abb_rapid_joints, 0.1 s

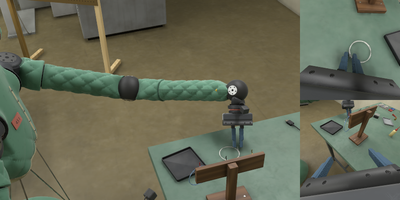R joints 19 47 24 112 87 -95 129, 678 -554 146, 56 59 -58, 82 -47 32, 110. L joints 71 0 -47 49 -99 87 -62, 991 -175 19, -11 -62 -78, -98 18 0, 14. Torso joints 483. Camera 617 -1241 1074, 4 80 -59, 99 -10 -8
T_ROB_R: MoveAbsJ [18.8,46.5,24.4,111.7,87.4,-95.0,129.0], vmax, fine, tool0;
T_ROB_R: g_MoveTo 110.0;
T_ROB_L: MoveAbsJ [71.1,0.1,-47.4,48.8,-98.7,86.9,-61.7], vmax, fine, tool0;
T_ROB_L: g_MoveTo 14.0;
Set_torso [482.9];

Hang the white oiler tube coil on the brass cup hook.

T_ROB_L: MoveAbsJ [71.1,0.1,-47.4,48.9,-98.7,87.0,-61.5], vmax, fine, tool0;
T_ROB_L: g_MoveTo 0.0;
